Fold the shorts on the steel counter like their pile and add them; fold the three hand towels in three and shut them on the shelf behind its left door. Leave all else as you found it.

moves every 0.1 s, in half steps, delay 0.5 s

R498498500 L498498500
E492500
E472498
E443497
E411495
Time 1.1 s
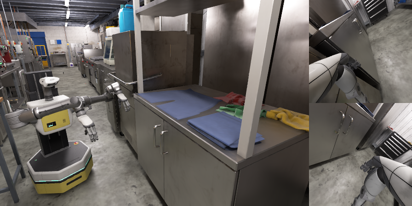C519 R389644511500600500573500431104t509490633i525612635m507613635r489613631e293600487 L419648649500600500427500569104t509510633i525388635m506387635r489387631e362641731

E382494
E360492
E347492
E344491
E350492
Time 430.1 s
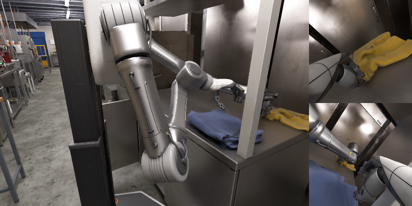C519 R577560424546588509587453517049t513519634i525583635m506583635r489584631e504573347 L652595475508599506419510442000t517457635i526447635m509446636r489449631e543539489

L471498550500506502500t505464482
L471498550498506502500t505464482
L471498550498506502500t505464482
R498498500 L473498549500508502500t505464482
L473498549500508502500t505464482
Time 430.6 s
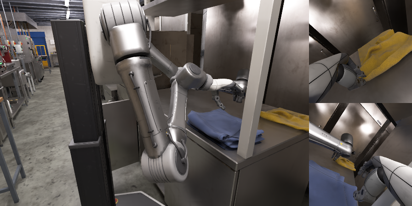C519 R577560424546588509587453517049t513519634i525583635m506583635r489584631e504573347 L642591485507600504415508447000t517457635i526447635m509446636r489449631e535548506

L471500550500506502500t505464482
L471498550500506502500t505464482
L471498548500506502500t505464482
L473498549500506500500t505464482
L473498549500506502500t505464482e474496545
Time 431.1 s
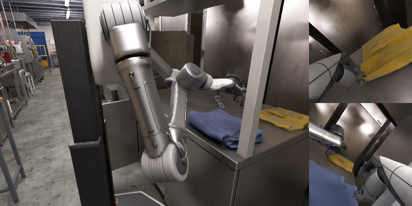C519 R577560424546588509587453517049t513519634i525583635m506583635r489584631e504573347 L635591499506600503412506453000t517457635i526447635m509446636r489449631e527552519

L471498548498506502500t505464482
L471498548498506502500t505464482
L474498545500506500500t505464482
L482498528500504500500t505464482
Lt505464482
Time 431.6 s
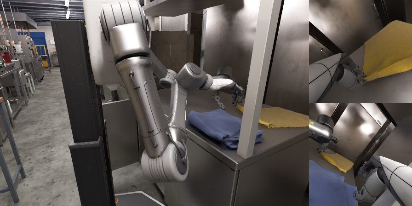C519 R577560424546588509587453517049t513519634i525583635m506583635r489584631e504573347 L627592512505600502409505458000t517457634i526447635m509446636r489449631e519554531

L498498500t505464482
Lt505464482
Lt505464482
Lt505464482
L498498498t505464482
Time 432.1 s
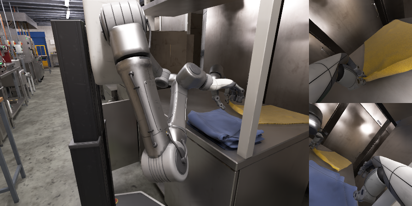C519 R577560425546588509587453517049t513519634i525583635m506583635r489584631e504573347 L621592524504600501407504463000t517457634i526447635m509446636r489449631e511554541

L501498496t505464482
Lt505464482
Lt505464482
Lt505464482
Lt505464482
Lt505464482
L492498513500502500500t505464482
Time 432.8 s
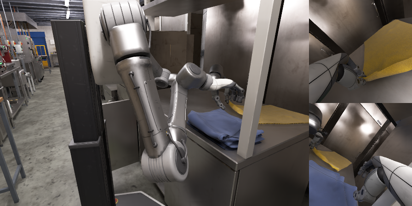C519 R577560425546588509587453517049t513519634i525583635m506583635r489584631e504573347 L621592524504600501407504463000t517457634i526447635m509446636r489449631e512554541

L483498536500506500500t505464482
L476496555500508500500t505464482
L475496563500508500500t505464482
L475498561500508500500t505464482
L476498559500508500500t505464482e472480545
L476496559500508500500t505464482
L476496559500510500500t505464482
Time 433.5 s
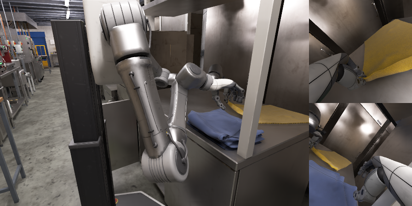C519 R578560424546588509587453517049t513519634i525583635m506583635r489584631e504573347 L620592527504600501407504465000t517457634i526447635m509446636r489449631e510553543

L476496559500510500500t505464482
L474496559500508502500t505464482
L472498557500508502500t505464482
L470496554500508500500t505464482
L463498547500508500500t505464482
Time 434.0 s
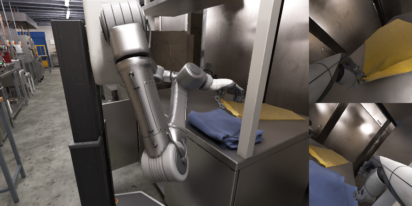C519 R577560425546588509587453517049t513519634i525583635m506583635r489584631e504573347 L614592544504600501404504472000t517457634i526447635m509446636r489449631e501549555

L452498538500508500500t505464482
L443500531500508500500t505464482
L442500528500508500500t505464482
L443500531500508500500t505464482
L443500531500508500500t505464482
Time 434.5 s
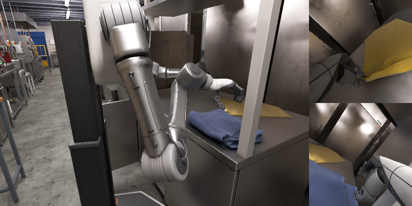C519 R577560425546588509587453517049t513519634i525583635m506583635r489584631e504573347 L607591560503600501402503480000t517457634i526447635m509446636r489449631e492543565

L442502528500508500500t505464482
L442500526500508500500t505464482
L441500520t505464482
L437498516500504500500t505464482
L436498513t505464482
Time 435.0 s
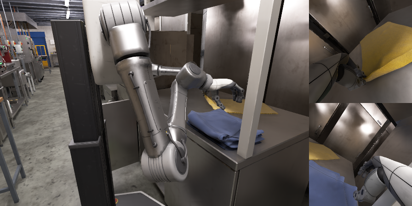C519 R577560425546588509587453517049t513519634i525583635m506583635r489584631e504573347 L593592570503600501401503487000t517457634i526447635m509446636r489449631e478539573

L436500511498502502500t505464482
L436500509498502502500t505464482
L436498511500502500500t505464482
L436500511500502500500t505464482
L436498511t505464482
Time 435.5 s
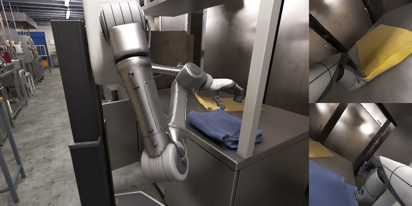C519 R577560425546588509587453517049t513519634i525583635m506583635r489584631e504573347 L577593576504600501400504493000t517457634i526447635m509446636r489449631e462532578

L436500509500502502500t505464482
L436500509500504502500t505464482
L436500511t505464482
L436498511500502500500t505464482
L448498509500502500500t505464482
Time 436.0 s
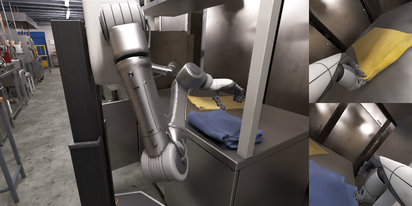C519 R577560425546588509587453517049t513519634i525583635m506583635r489584631e504573347 L560593580504600500400504495000t517457634i526447635m509446636r489449631e447525581

L473498502t505464482
Lt505464482
Lt505464482
Lt505464482
Lt505464482
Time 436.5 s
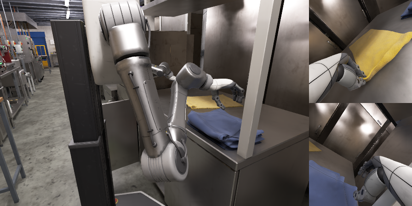C519 R577560425546588509587453517049t513519634i525583635m506583635r489584631e504573347 L543593583503600500400503497000t517457634i526447635m509446636r489449631e433516581

Lt505464482
Lt505464482
Lt505464482
L500498498t505464482
L503498496t505464482 B499501500
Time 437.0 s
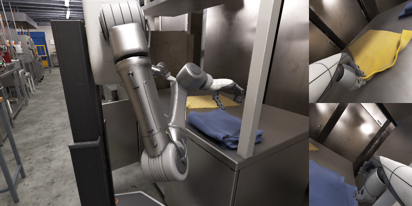C519 R578560425546588509587453517049t513519634i525583635m506583635r489584631e504573347 L540593584503600500400503497000t517457634i526447635m509446636r489449631e430514581

L505498493t505464482 B499501501
L507496493500502500500t505464482 B498502502
L509496491t505464482 B497503503
L510498489t505464482 B497503503
L512498488t505464482 B497503503
L516498484500502500500t505464482 B496504503
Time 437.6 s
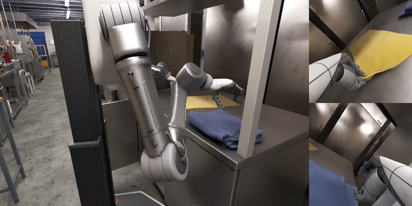C519 R577560425546588509587453517049t513519634i525583635m506583635r489584631e504573347 L540593584503600500400503497000t517457634i526447635m509446636r489449631e431514581

L519498483t505464482 B495505504
L521496483500502498500t505464482 B494506505
L521496483500504498500t505464482 B494506505
L523498481t505464482 B493506506
L528498478500502500500t505464482 B493507506
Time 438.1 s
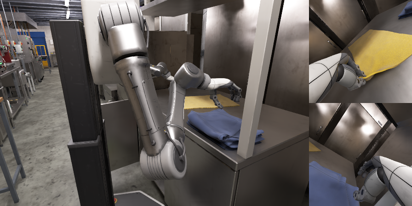C519 R576560427546588509586453518049t513519634i525583635m506583635r489584631e503573348 L540593584503600500400503497000t517457634i526447635m509446636r489449631e430516582

L531496475500502500500t505464482 B492508506
L533496475500504500500t505464482 B492508507
L533498475t505464482 B491508508
L533498474500504500500t505464482 B491509508
L534496470t505464482 B491509508
